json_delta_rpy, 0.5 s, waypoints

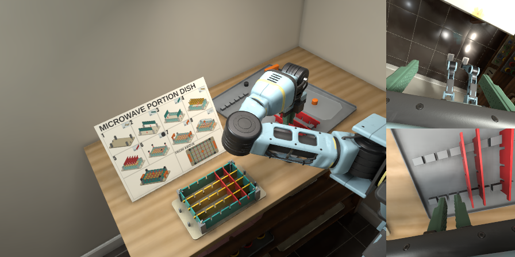R -15 -552 97, 0 0 -100, -100 5 0, 14. L 387 193 247, 0 0 -100, 0 -100 0, 110. Base. Camera 695 -97 905, -39 -60 -70, -76 64 -13

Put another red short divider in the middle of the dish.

{"right": {"position": {"x": -43.4, "y": -4.7, "z": -17.5}, "rotation": {"roll": -0.2, "pitch": 0.4, "yaw": 0.0}}, "left": {"position": {"x": 0.1, "y": 0.0, "z": 0.0}}, "base": {"forward": 0.2, "left": -0.1, "turn_left": 0.0}}
